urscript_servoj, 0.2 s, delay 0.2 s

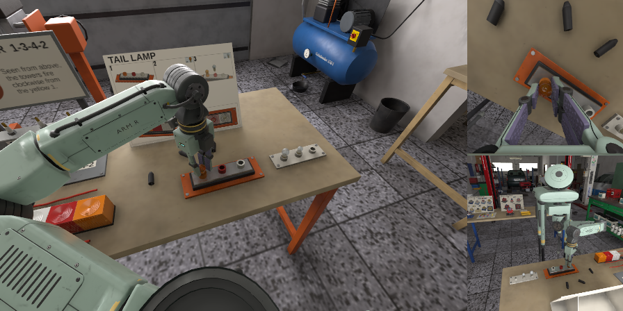R joints -57 98 76 123 -104 -97 75, 615 -37 872, 1 -1 -100, 60 -80 1, 22. Torso joints 586. Base. Camera 233 -22 1315, 66 -19 -73, -28 -96 0
servoj([-0.9958, 1.7031, 1.3191, 2.1458, -1.8173, -1.6997, 1.3171])
rq_move(207)
set_torso([0.586])
set_base([0.000, 0.000, 0.0000])

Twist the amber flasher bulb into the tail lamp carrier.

servoj([-0.9856, 1.6796, 1.3094, 2.1436, -1.8083, -1.7285, 1.7784])
rq_move(211)
set_torso([0.585])
set_base([0.000, 0.000, -0.0002])
